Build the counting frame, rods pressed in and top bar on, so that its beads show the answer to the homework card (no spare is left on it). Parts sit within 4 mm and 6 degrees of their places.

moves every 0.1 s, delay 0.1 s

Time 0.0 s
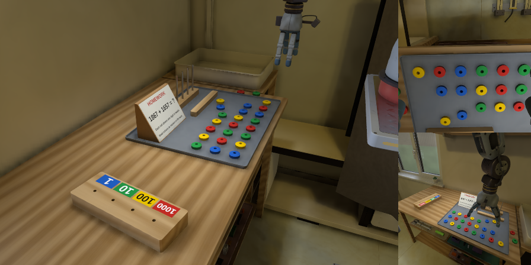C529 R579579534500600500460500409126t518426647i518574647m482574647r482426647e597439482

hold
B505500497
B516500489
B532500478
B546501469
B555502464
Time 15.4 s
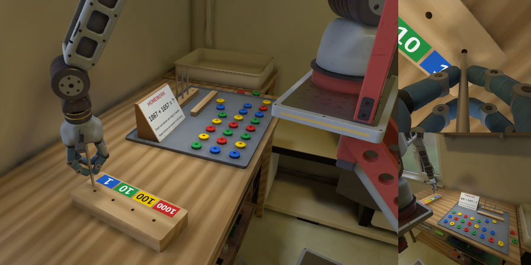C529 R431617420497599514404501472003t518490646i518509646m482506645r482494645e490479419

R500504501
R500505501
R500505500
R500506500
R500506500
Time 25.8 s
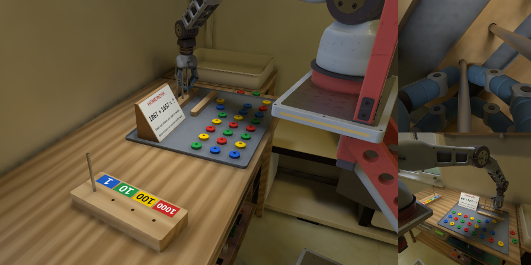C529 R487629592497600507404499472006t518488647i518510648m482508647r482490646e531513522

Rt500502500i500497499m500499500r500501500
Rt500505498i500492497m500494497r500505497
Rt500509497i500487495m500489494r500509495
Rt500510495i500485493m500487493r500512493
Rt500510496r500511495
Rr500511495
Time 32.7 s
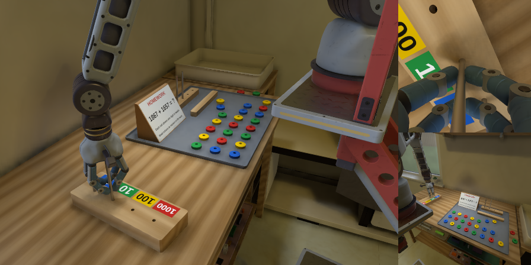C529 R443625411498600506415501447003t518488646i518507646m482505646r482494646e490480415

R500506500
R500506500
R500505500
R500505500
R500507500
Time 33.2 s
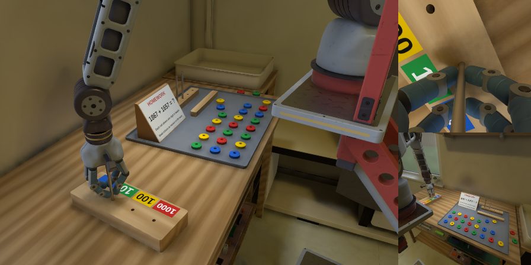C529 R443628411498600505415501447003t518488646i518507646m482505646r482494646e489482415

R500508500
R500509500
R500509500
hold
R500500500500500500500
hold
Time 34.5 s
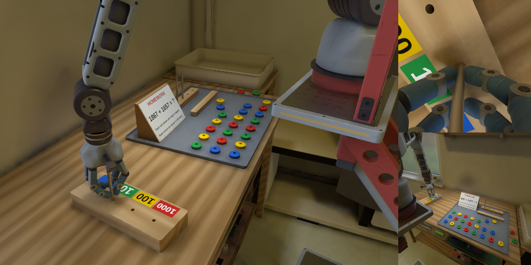C529 R443628410498600505415501447003t518487647i518506646m482505646r482494646e489482415

hold
hold
R499498500t500505498i500493497m500494497r500506497
R499495500t500501500i500499500m500499500r500501500
R499484500t500499500i500501500m500501500r500499500
R500471500
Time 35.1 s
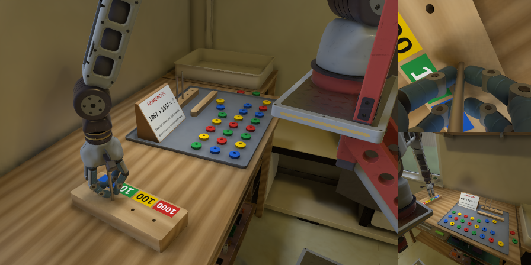C529 R443627411498600505415501447004t518486647i518507646m482505646r482493646e489482415

R501458500t500500499i500501499m500501499r500499499
R501451501t500500499i500502500r500499500
R502453509t500496499i500505500m500505500r500495500
R504460519t500495500i500508501m500509501r500493501
R508471534t500497500i500508500m500509501r500493501
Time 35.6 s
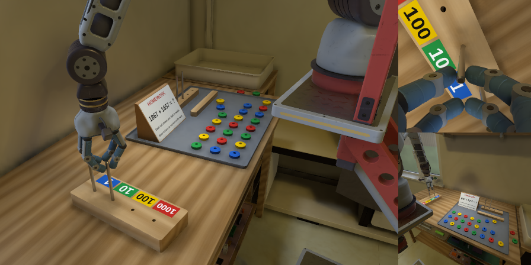C529 R443606412497600505415500447009t518484646i518510646m482508645r482491646e497464417

R511481545i500505500
R511489552t500502500
R512493553
R512496554500500499500r500499500
R512498554
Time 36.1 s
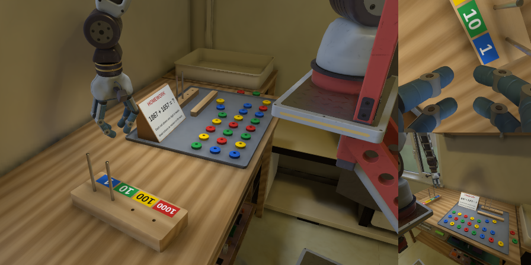C529 R448596435498600505415500447018t518483646i518517646m482516647r482484647e502454432

R512499553499500500500
R512500553
R512500554
R512500554500500499500
R512500554
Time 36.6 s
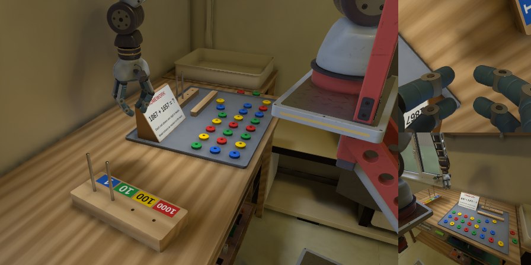C529 R455596464498600503415500447018t518483646i518517646m482517647r482483647e505452451

R511501553
R512501553500500500500
R512501553
R512501554499500499500
R511501554
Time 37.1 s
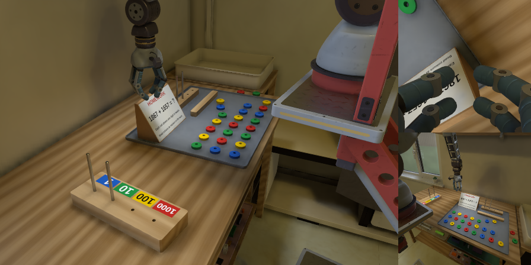C529 R461596492499600502415500447018t518483646i518517646m482517647r482483647e510454469

R512501554
R512500553
R512500554500500500500
R512500554
R512500554
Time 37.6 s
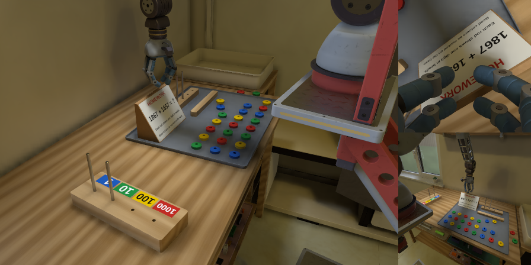C529 R467596518499600501415500447018t518483646i518517646m482517647r482483647e516459486

R511500553500500500500
R511499553
R512500553499500500500
R512500554
R512501554
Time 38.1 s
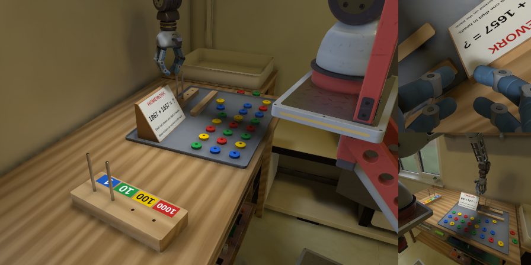C529 R473596547499600500415500447018t518483646i518517646m482517647r482483647e522468501

R511501553
R511501550
R509501540500500499500
R507502528
R503502515
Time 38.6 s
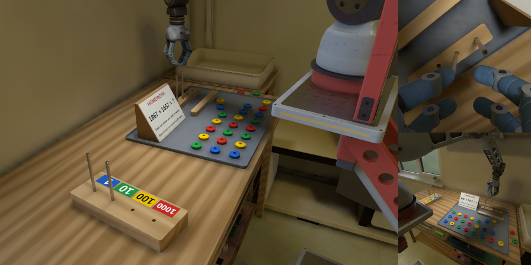C529 R480596576500600499415499447018t518483646i518517646m482517647r482483647e528482513

hold
hold
hold
R500511500
R501525500
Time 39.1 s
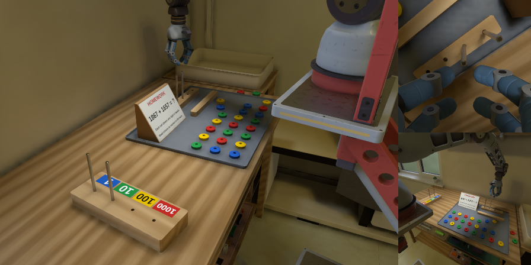C529 R481597580500600499415500447018t518483646i518517646m482517647r482483647e528485515

R501541500
R500550500
R500556500
R500552500
R500537500
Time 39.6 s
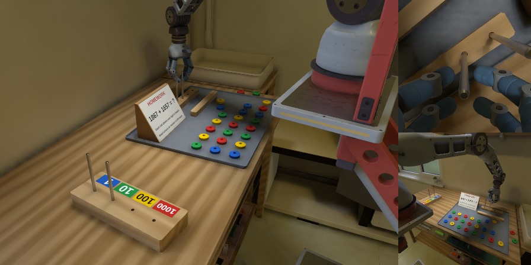C529 R481618580500600499415500447018t518483646i518517646m482517647r482483647e526501518

R500521500
R500508500
hold
hold
Rt500501500i500499500m500498500r500502500
Rt500505500i500495500m500495500r500505500
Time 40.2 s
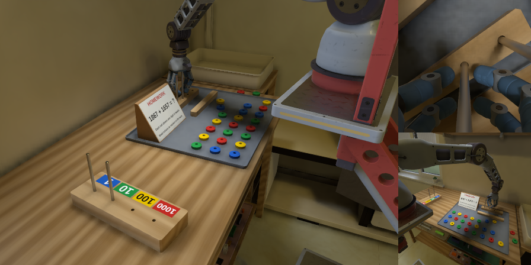C529 R481629580500600499415500447018t518483646i518517646m482517647r482483647e526510519

hold
Rt500505500i500495500m500495500r500505500
Rt500505500i500495500m500495500r500505500
Rt500505500i500495500m500495500r500505500
Rt500501500i500499500m500495500r500505500
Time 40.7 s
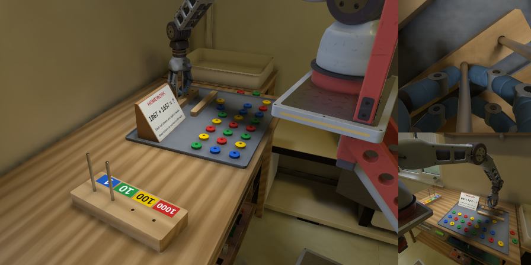C529 R481629580500600499415500447006t518490647i518511647m482510647r482490647e526510519

Rt500501500i500498500m500497500
Rt500505498i500493497m500496498r500505498
Rt500509496i500488495m500491495r500509495
Rt500510495i500485493m500488493r500512493
Rm500489494r500511494
Rt500510496m500489495r500511495
Ri500485494
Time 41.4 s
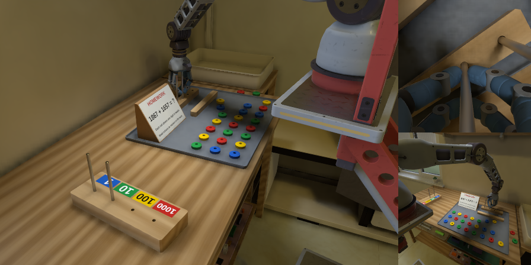C529 R481629580500600499415500447003t518491646i518510647m482506645r482494645e526510519

hold
R500498500
R500486500
R500471499
R501456497
R504449492
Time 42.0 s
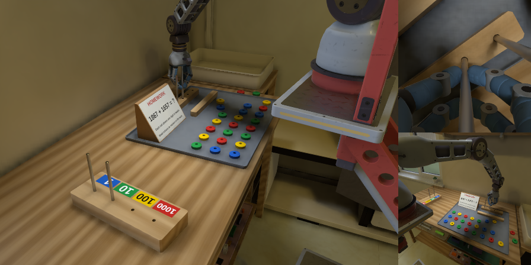C529 R481621579500600500415500447003t518491647i518510647m482506645r482494646e526504518

R510451481
R515459469500500500500
R519469458
R521476453
R521484449499499500500
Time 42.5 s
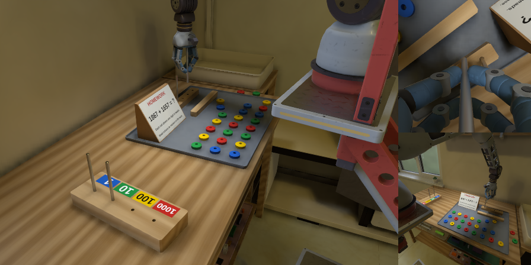C529 R488599565500600500415500447003t518491647i518510647m482506645r482494646e530474511

R520489448499498500500
R518493446499498499500
R516495446499498499500
R514498445500497500500
R513499444500497500500
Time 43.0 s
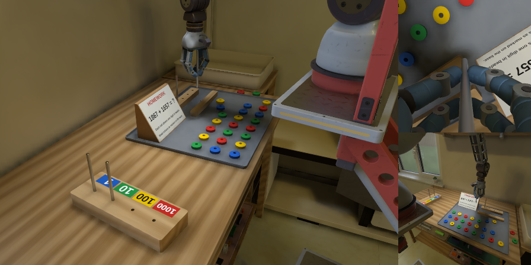C529 R498595537500600500417500444003t518491647i518510647m482506645r482494646e532454499

R510500444
R507502444499498499500
R505504444499497500500
R503505443499497500500
R500505444499497500500
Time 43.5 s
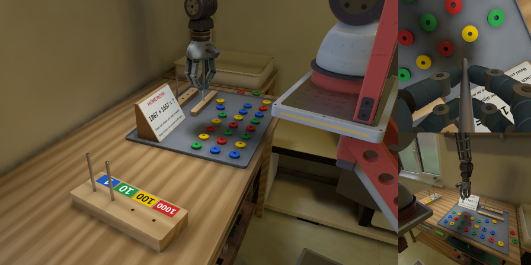C529 R502596506500600500420500440003t518491647i518510647m482506645r482494646e529445486

R496506444500497500500
R494507444500497500500
R492507444499497500500
R490508445499497500500
R487509446500497500500
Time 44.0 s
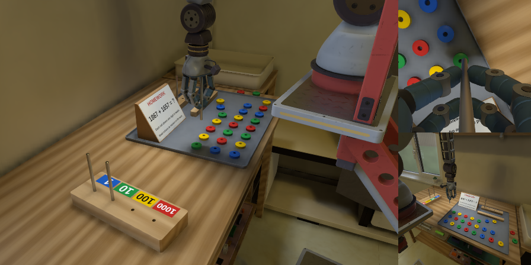C529 R499599477500600500423500436003t518491647i518510647m482506645r482494646e519444469

R483509447500497500500
R481509448499497500500
R479510448499497500500
R477510449500497500500
R474510450500497500500
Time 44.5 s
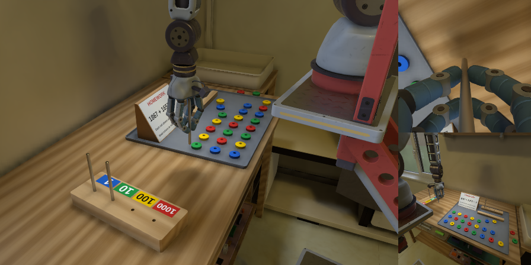C529 R490605448500600500427500432003t518491647i518510647m482506645r482494646e508448448

R473511451
R472511453500498500500
R470511454
R468512455499498500500
R466512455499498500500
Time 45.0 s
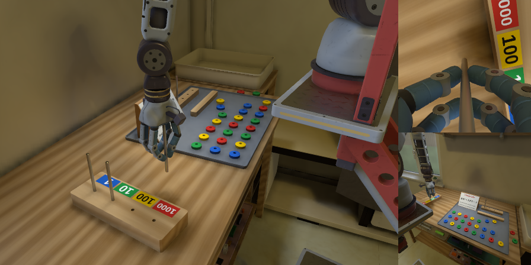C529 R475611423500600501429501429003t518491647i518510647m482506645r482494646e501456426

R466512457
R467512460500499501500
R472511469
R480508478
R490504489
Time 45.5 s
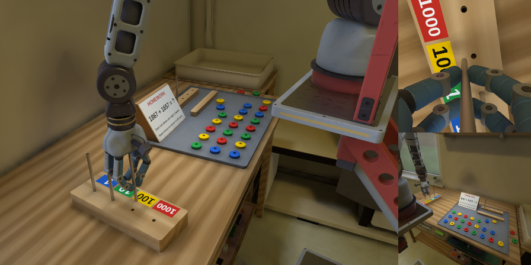C529 R458617403500600500431500428003t518491647i518510647m482506645r482494646e496467412

hold
hold
R500500501499499500500
R500501501
R500503502498500500500
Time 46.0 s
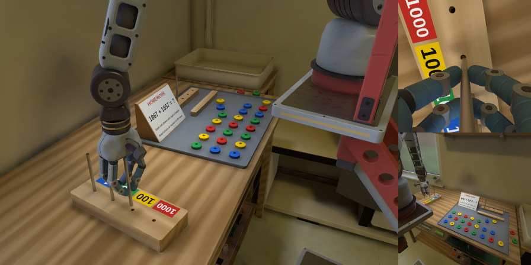C529 R457618401500600499431500427003t518491647i518510647m482506645r482494646e496469410

R501504501
R501505501
R500505499
R500506500
R500506500
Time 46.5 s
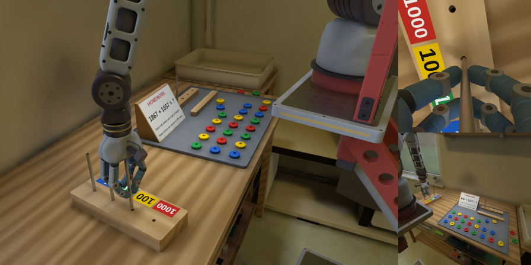C529 R457620401500600498431498427003t518491647i518510647m482506645r482494646e495470411

R500506500
R500505500
R500505500
R500505500
R500506500
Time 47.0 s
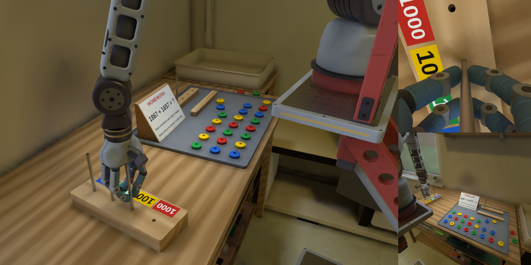C529 R457623401500600498431499427003t518491647i518510647m482506645r482494646e494473411

R500506500
R500506500
R500505500
R500505500
R500505500
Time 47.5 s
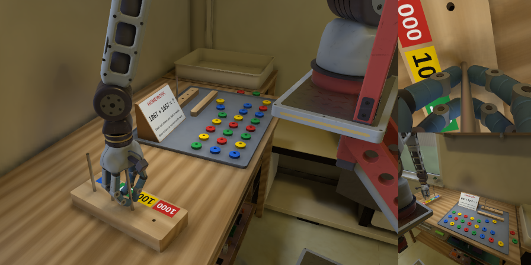C529 R457626401500600498431499427003t518491647i518510647m482506645r482494646e493476411

R500506500
R500506500
R500506500
R500507500
R500509500
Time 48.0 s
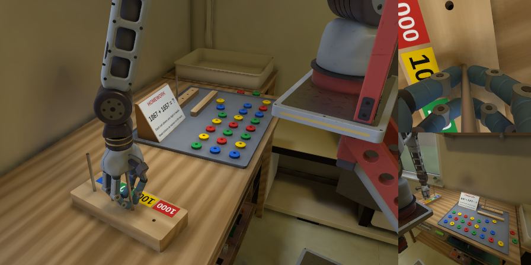C529 R457628401500600498431498427002t518491647i518510647m482506645r482494646e492478410

R500510500
R500509500
R500500500500500500500
hold
hold
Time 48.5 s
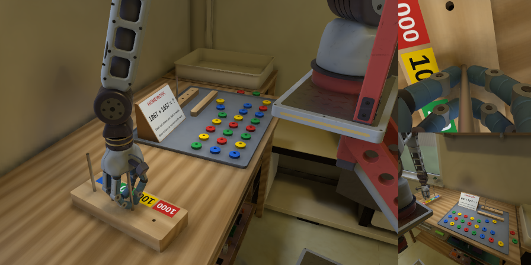C529 R457628401500600497431498427003t518491647i518510647m482506645r482494646e492478411

hold
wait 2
R500499500
R500498500
R500498500
hold
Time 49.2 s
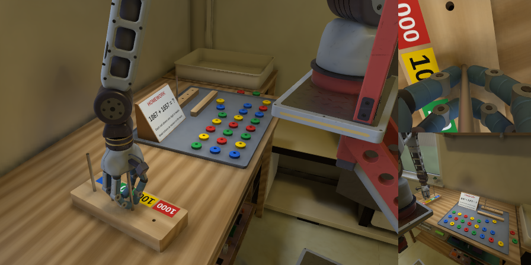C529 R457628401500600497431498427003t518491647i518510647m482506645r482494646e492478411

hold
R499498500t500508496i500489495m500492496r500508496
R499495500t500503499i500496499m500497499r500503499
R500483500t500499500i500501500m500501500r500499500
R500469500
R500455500i500501500m500501500r500499500
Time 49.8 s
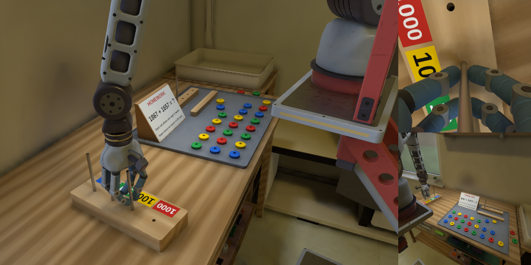C529 R457623401500600498431498427006t518489648i518511647m482507646r482493646e493475411

R500449501t500499500
R501454506t500497500i500503500m500503500r500497500
R501465513t500494499i500506499m500507500r500493500
R503477530i500506498m500508500r500492500
R505486545i500503499m500507501
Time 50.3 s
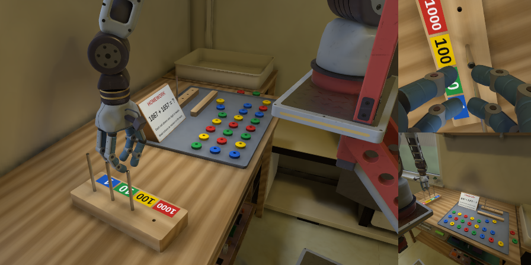C529 R457601405500600497432498427015t518485647i518515647m482511646r482489646e502457415

R506493554i500501500r500496501
R506497556
R506498558
R506499557
R506500557
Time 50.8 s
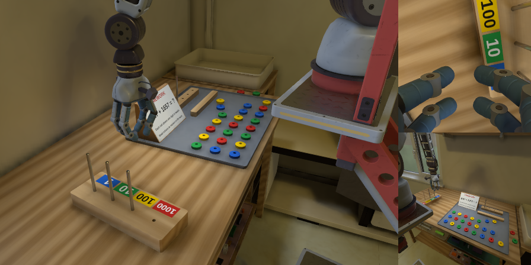C529 R460598434500600497431498427019t518483646i518517647m482517647r482483647e504451433

R506501557
R507500557
R506500557
R506500557501500500500
R506501557
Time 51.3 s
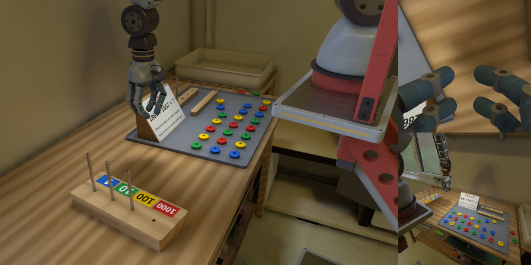C529 R464598465500600497431498427019t518483646i518517647m482517647r482483647e506451453

R506500557
R506500557
R506499557501500500500
R506500557
R506500557
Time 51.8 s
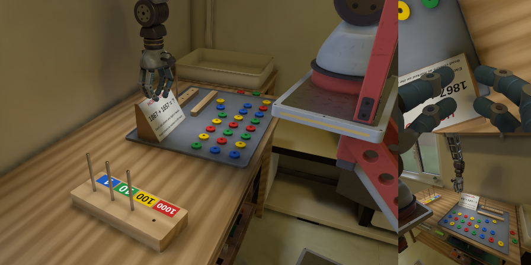C529 R467598492500600498431498427019t518483646i518517647m482517647r482483647e511454472

R506500557
R505499557
R505499557501500500500
R506499557
R506499557
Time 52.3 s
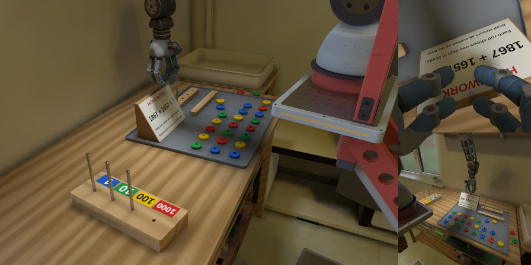C529 R470598526500600498432499427019t518483646i518517647m482517647r482483647e516461488

R506499557
R506498557
R506499556
R506498553
R505499543
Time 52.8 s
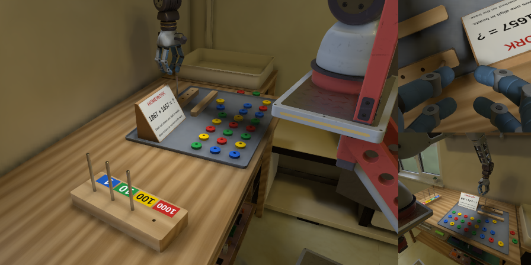C529 R473597556500600498432499427019t518483646i518517647m482517647r482483647e522471503

R503499531501500500500
R501499516
hold
hold
hold
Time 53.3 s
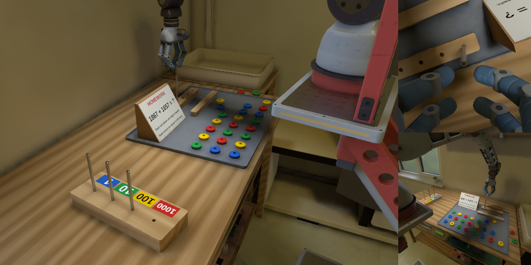C529 R475596567500600499432499427019t518483646i518517647m482517647r482483647e524478509

R500512500
R500526501
R500541501
R501550500
R500556500
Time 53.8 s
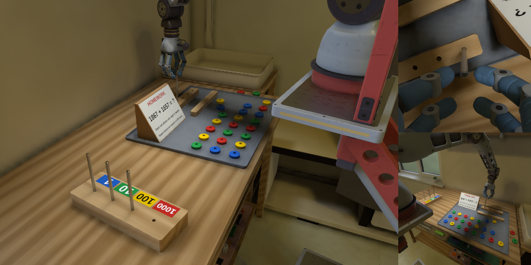C529 R475609567500600499432499427019t518483646i518517647m482517647r482483647e523485511

R500553500
R500538499
R500521499
R500507500
hold
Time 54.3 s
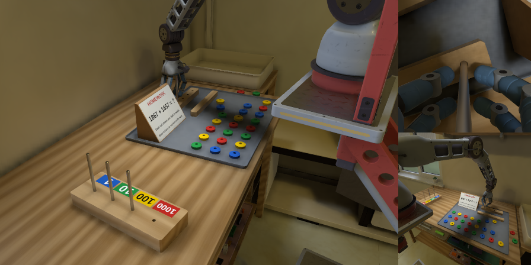C529 R475629567500600499432499427019t518483646i518517647m482517647r482483647e520503514

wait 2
Rt500501500i500498500m500498500r500502500
Rt500505500i500495500m500495500r500506500
Rm500495500
Rt500505500i500495500m500495500r500506500
Rt500505500i500495500m500495500r500506500
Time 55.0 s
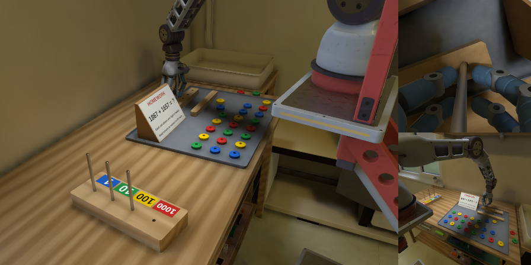C529 R475629567500600499432499427012t518486646i518514647m482513647r482487647e521503514

Rt500505500i500495500m500495500r500506500
Rt500505500i500498500m500495500r500506500
Rt500501499i500497499m500498499r500502499
R500501500t500504498i500492497m500494497r500506497
Rt500507496i500486494m500489494r500511494
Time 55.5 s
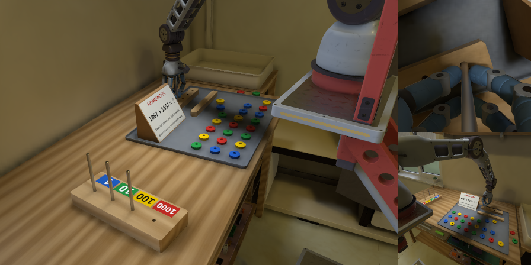C529 R475629567500600499432499427005t518491647i518512647m482508647r482494647e521503514

Rt500510496i500485493m500488494r500513493
Rr500512494
Rm500488495r500512494
hold
hold
R500487500
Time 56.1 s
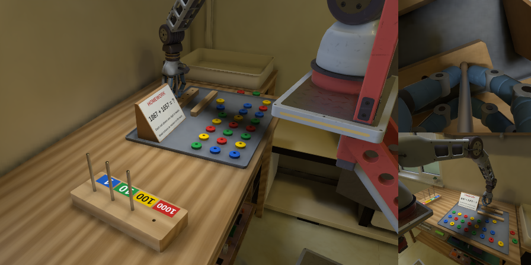C529 R475629567500600499432499427003t518491647i518510647m482506646r482495646e520503514

R500472500
R500456499
R502450497
R506447491
R512450484
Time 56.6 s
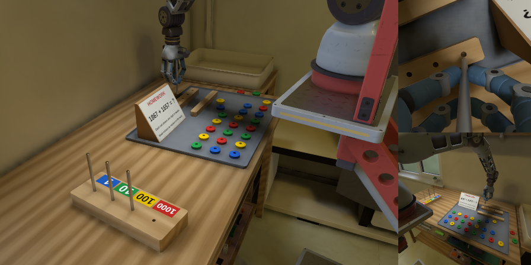C529 R475610566500600500432499427003t518491647i518510647m482506646r482495646e522489512

R517457474
R521464466
R524473460
R525479457
R525486454
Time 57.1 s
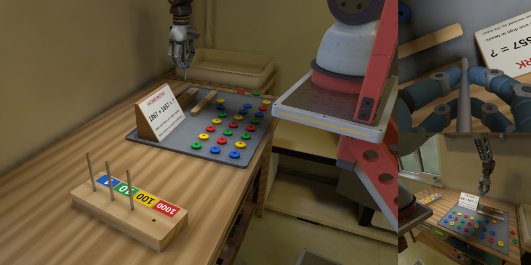C529 R486591550500600500432499427003t518491647i518510647m482506646r482495646e528461502

R524489451
R522493450
R521496449
R519499449
R517500448
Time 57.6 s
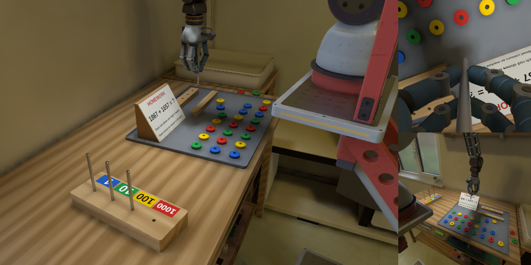C529 R498587523500600500432500427003t518491647i518510647m482506646r482495646e533444490

R514502447
R512504447
R509505447
R507506446
R504507446
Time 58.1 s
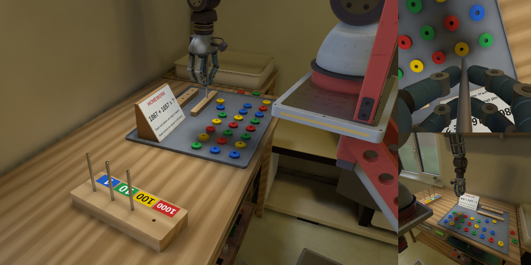C529 R504588495500600500432500427003t518491647i518510647m482506646r482495646e531437477

R502508446
R499509446500500500500
R497510446
R494511447
R492511448
